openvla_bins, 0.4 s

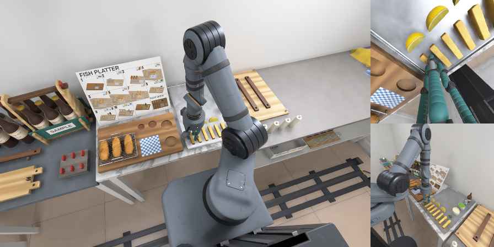R 39 69 888, 0 55 84, 96 -23 15, 25. Base. Camera 802, 0 -55 -84

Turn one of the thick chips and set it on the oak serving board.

123 121 116 128 126 125 41 128 128 128
